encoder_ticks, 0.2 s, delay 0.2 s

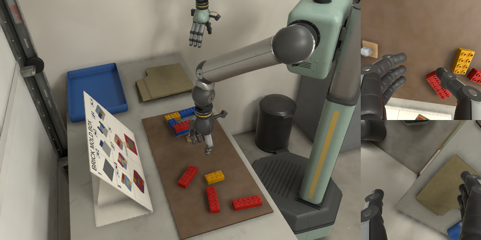R joints 127 -1 -120 78 -69 42 77, 559 23 234, 0 0 -100, 0 100 0, 126, tips 0 -75 145, 23 74 147, 0 74 147, -23 74 147. L joints 27 123 -53 124 -55 13 69, 267 558 91, 2 -1 -100, -81 59 -2, 50, tips 0 35 145, 23 -33 147, 0 -33 146, -23 -33 147. Torso joints 671. Base. Camera -160 1326 938, 43 -64 -64, -85 -52 -6
3488,2035,687,2931,1267,2526,2925,126,0,-75,145,23,74,147,0,74,147,-23,74,147,2354,3449,1447,3454,1422,2200,2837,50,0,35,145,23,-33,147,0,-33,146,-23,-33,147,671,0,0,2048

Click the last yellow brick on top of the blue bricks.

3488,2034,686,2929,1267,2526,2924,126,0,-75,145,23,74,147,0,74,147,-23,74,147,2384,3522,1274,3404,1508,2228,2674,50,0,35,145,23,-33,147,0,-33,146,-23,-33,147,671,0,0,2048
